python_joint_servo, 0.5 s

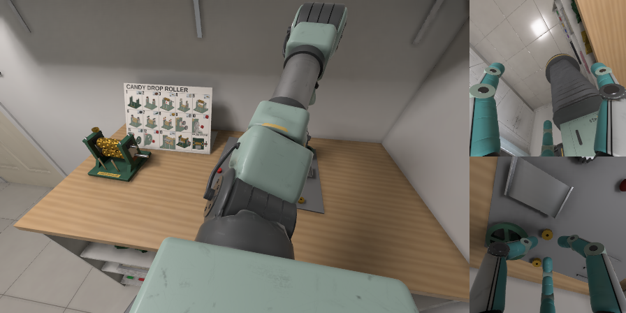R joints 25 123 -117 83 -14 43 74, -90 -728 79, -1 0 -100, 99 -13 -1, 38, tips 0 -27 146, 23 14 146, -24 13 146. L joints 129 10 -94 75 -99 129 -69, 452 11 433, 0 0 -100, 0 -100 0, 142, tips 0 82 147, 71 -41 147, -71 -41 147. Torso joints 399. Base. Head -80 42. Camera 38 -86 581, 13 -73 -67, -98 -18 0
right.servo_j([0.436, 2.155, -2.046, 1.443, -0.250, 0.749, 1.299])
right.gripper.move(0.038)
right.move_thumb(0.000, -0.027, 0.146)
right.move_index(0.023, 0.014, 0.146)
right.move_middle(-0.024, 0.013, 0.146)
left.servo_j([2.253, 0.177, -1.640, 1.304, -1.735, 2.246, -1.200])
left.gripper.move(0.142)
left.move_thumb(0.000, 0.082, 0.147)
left.move_index(0.071, -0.041, 0.147)
left.move_middle(-0.071, -0.041, 0.147)
torso.move(0.399)
base.move(0.000, 0.000, 0.000)
head.move(-1.394, 0.734)

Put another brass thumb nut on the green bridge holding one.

right.servo_j([0.508, 2.076, -2.121, 1.415, -0.210, 0.680, 1.302])
right.move_thumb(0.000, -0.026, 0.146)
right.move_middle(-0.023, 0.013, 0.146)
head.move(-1.392, 0.734)
